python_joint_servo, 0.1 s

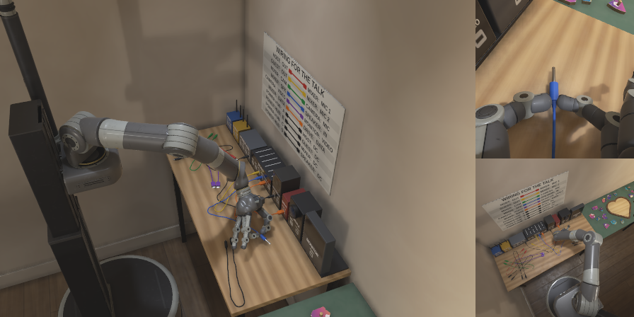R joints 41 78 37 91 87 -80 64, 629 -311 31, 13 -69 -72, -94 -32 13, 6, tips 0 -16 158, 30 112 168, 0 13 160, -30 117 163. Torso joints 917. Base. Camera 155 -1349 1382, 26 72 -64, 94 -35 -1
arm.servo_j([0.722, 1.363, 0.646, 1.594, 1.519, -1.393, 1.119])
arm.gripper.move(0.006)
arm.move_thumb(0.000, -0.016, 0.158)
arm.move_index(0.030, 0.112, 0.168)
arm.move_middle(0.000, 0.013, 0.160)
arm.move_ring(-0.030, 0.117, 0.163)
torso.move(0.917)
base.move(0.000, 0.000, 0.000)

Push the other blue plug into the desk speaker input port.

arm.servo_j([0.807, 1.301, 0.727, 1.686, 1.493, -1.289, 0.923])
arm.gripper.move(0.000)
arm.move_thumb(0.000, -0.008, 0.154)
arm.move_index(0.030, 0.116, 0.164)
arm.move_middle(0.000, 0.000, 0.153)
arm.move_ring(-0.030, 0.110, 0.168)
torso.move(0.918)
